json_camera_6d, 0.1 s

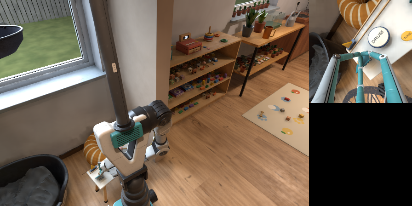R -425 531 1570, -45 45 77, 67 74 -4, 0, tips 0 -6 200, 6 4 200, -6 4 201. Base. Camera 1726, 0 -78 -63
{"arm": {"position": [-0.425, 0.531, 1.570], "rotation": [0.586, -0.503, 0.636, 0.674, 0.738, -0.037], "gripper": 0.000, "thumb": [0.000, -0.006, 0.200], "index": [0.006, 0.004, 0.200], "middle": [-0.006, 0.004, 0.201]}, "base": [0.000, 0.000, 0.000]}

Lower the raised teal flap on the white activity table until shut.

{"arm": {"position": [-0.401, 0.558, 1.560], "rotation": [0.586, -0.503, 0.635, 0.673, 0.739, -0.036], "gripper": 0.000, "thumb": [0.000, 0.001, 0.198], "index": [-0.001, 0.000, 0.197], "middle": [0.002, -0.001, 0.198]}, "base": [0.000, 0.000, 0.000]}
